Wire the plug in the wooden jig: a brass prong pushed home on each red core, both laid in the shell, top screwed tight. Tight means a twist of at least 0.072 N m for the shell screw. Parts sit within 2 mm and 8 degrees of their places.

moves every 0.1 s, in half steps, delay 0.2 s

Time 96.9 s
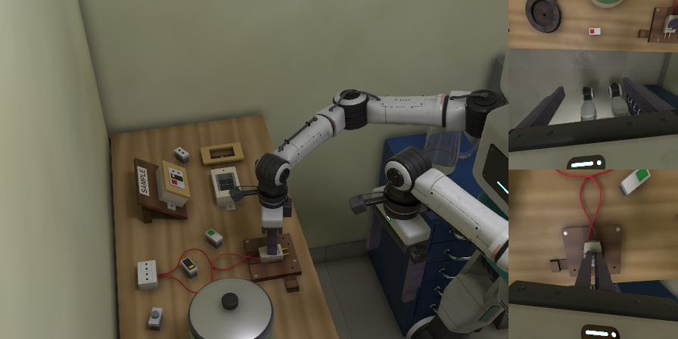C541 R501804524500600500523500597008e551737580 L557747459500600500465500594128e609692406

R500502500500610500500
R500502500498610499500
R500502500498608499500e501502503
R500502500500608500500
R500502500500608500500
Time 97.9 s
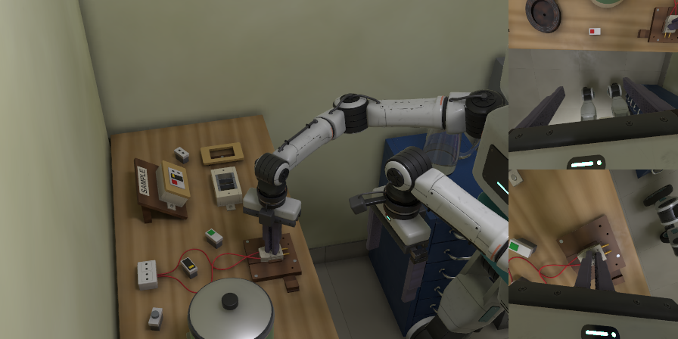C541 R501804524500600500592500461015e551740579 L557747459500600500465500594128e609692406

R500502500500454500500
R500502500500412500500e499492502
R500502500500394500500
R499502502500390500500
R501502503500390500500e499490504
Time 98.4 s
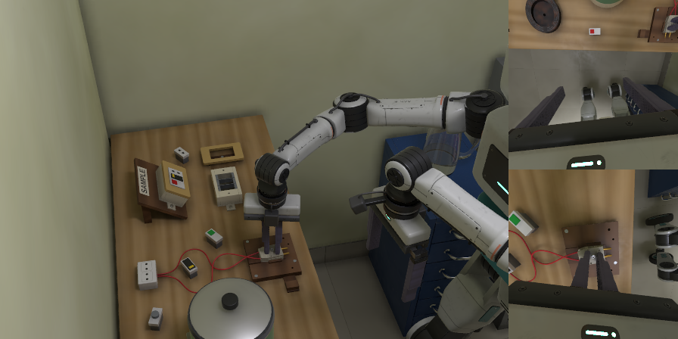C541 R501804523500600500597500525015e551739580 L557747459500600500465500594128e609692406

R499502502500390500500
R500502500502392501500
R500502500502392501500
R500502500500390500500
R500502500501390498500e501492503
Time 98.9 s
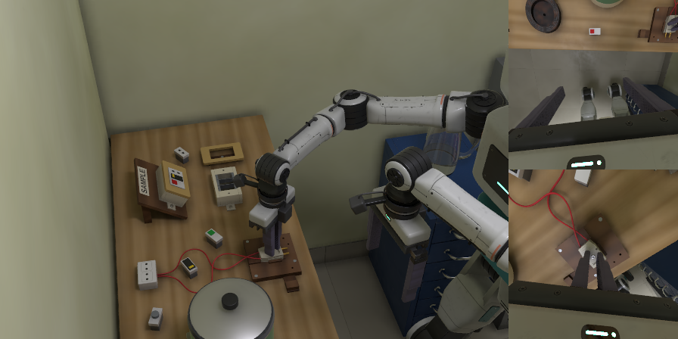C541 R501804524499600500537500593015e551738580 L557747459500600500465500594128e609692406

R500502500500392500500
R500500500500392500500
R500500500500390500500
R498500499500390500500e497492497
R498500499500392500500
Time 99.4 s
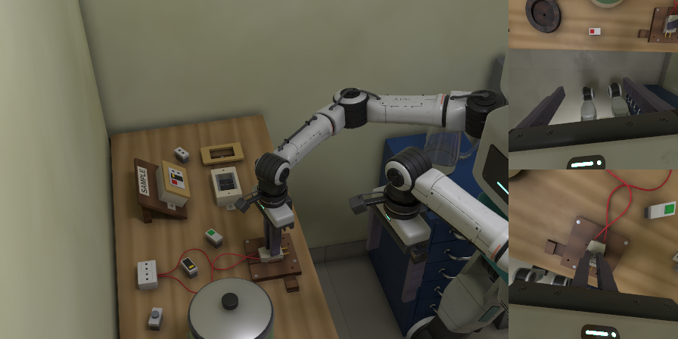C541 R501804524500600500438500579015e551737580 L557747459500600500465500594128e609692406

R498502499499392502500
R500500500499392502500
R500500500500392500500e501492503
R500502500500390500500
R500500500500390500500
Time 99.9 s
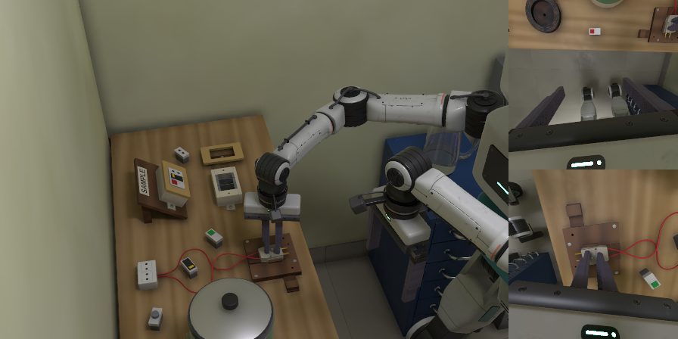C541 R501804524500600500401500487015e551735580 L557747459500600500465500594128e609692406

R500500500500392500500
R500500500500392500500
R500500500500392500500e501494503
R501500498499390502500
R500500500500390500500
